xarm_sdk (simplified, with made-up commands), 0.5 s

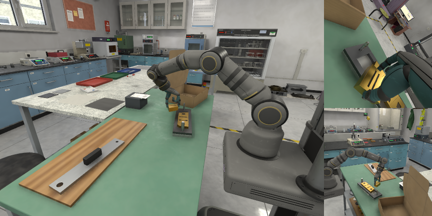R 459 -209 885, 0 1 -100, -90 -44 0, 33, tips 12 8 105, 13 70 105, 5 38 53. Base. Camera 253 618 1224, 29 -88 -39, -95 -32 2
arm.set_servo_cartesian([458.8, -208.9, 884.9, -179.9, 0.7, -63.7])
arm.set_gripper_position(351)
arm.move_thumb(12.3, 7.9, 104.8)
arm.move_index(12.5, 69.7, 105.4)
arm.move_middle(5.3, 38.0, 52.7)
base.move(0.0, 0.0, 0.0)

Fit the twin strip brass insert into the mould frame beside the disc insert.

arm.set_servo_cartesian([409.0, -254.7, 876.0, -179.9, 0.7, -80.2])
arm.set_gripper_position(189)
arm.move_thumb(13.9, 29.1, 101.7)
arm.move_index(14.9, 48.9, 102.3)
arm.move_middle(5.3, 37.5, 53.0)
base.move(0.0, 0.1, 0.0)
